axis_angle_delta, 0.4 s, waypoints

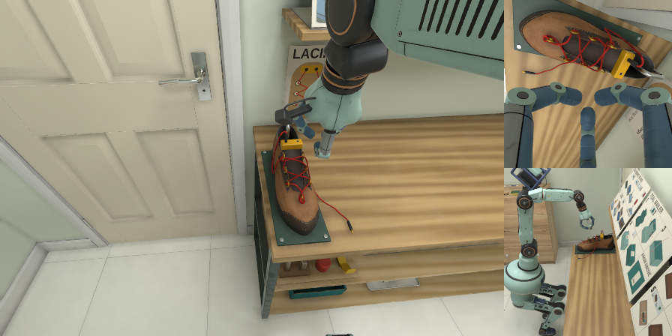R 433 42 1020, 28 -5 -96, 94 -19 28, 17, tips 0 -16 133, 14 9 132, -14 8 132. Base. Head -5 46. Camera 91 203 1305, 70 -6 -72, -8 -100 0

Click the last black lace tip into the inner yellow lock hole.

position: -4.2 -7.1 -5.7; rotation: 0.12 0.95 0.28 28.0; gripper: 1.7; thumb: 0.0 0.0 0.0; index: 0.0 0.0 0.0; middle: 0.0 0.0 0.0
base: 0.0 0.0 0.0
head: -0.1 0.0
